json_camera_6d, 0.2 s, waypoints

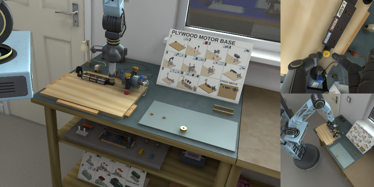R -136 -88 1304, -9 79 61, -3 -61 79, 28, tips 0 -27 176, 30 125 157, 0 25 178, -30 122 159. Base. Camera 615, 8 -87 -48
{"arm": {"position": [-0.136, -0.088, 1.304], "rotation": [-0.996, -0.052, -0.072, -0.025, -0.614, 0.789], "gripper": 0.028, "thumb": [0.000, -0.027, 0.176], "index": [0.030, 0.125, 0.157], "middle": [0.000, 0.025, 0.178], "ring": [-0.030, 0.122, 0.159]}, "base": [0.000, 0.000, 0.000]}

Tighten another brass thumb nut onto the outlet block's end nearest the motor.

{"arm": {"position": [-0.137, -0.078, 1.310], "rotation": [-0.996, -0.051, -0.080, -0.032, -0.615, 0.788], "gripper": 0.029, "thumb": [0.000, -0.027, 0.176], "index": [0.030, 0.125, 0.157], "middle": [0.000, 0.024, 0.178], "ring": [-0.030, 0.125, 0.157]}, "base": [0.000, 0.000, 0.000]}
